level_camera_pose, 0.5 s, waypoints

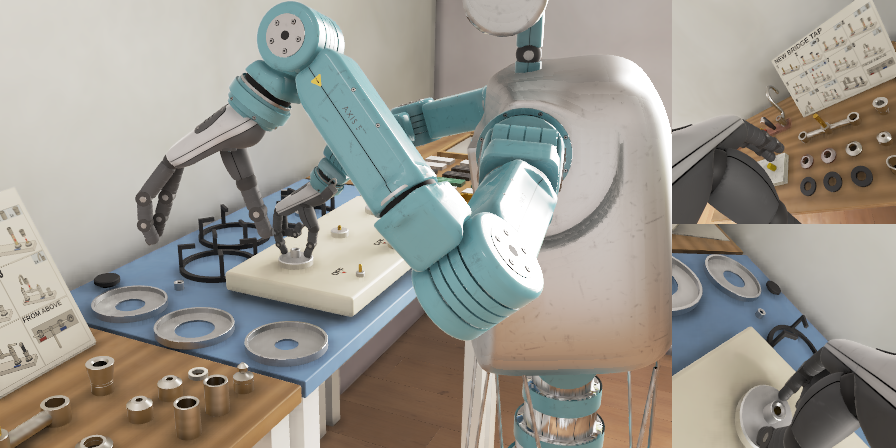R -85 552 1455, 0 100 0, -91 0 42, 20, tips 15 23 124, 14 73 125, 6 43 74. L -139 287 823, 0 100 0, 100 0 -1, 96, tips 15 12 123, 21 -106 124, 4 -106 125. Base. Camera 628, -1 33 95, 100 2 0
R479638614500600500409500542020t500500500i500500500m500500500 L465572456500600500600500499096t500500500i500500500m500500500 B500500500

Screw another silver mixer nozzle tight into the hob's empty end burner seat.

R481638612500600500409500542019i501497500
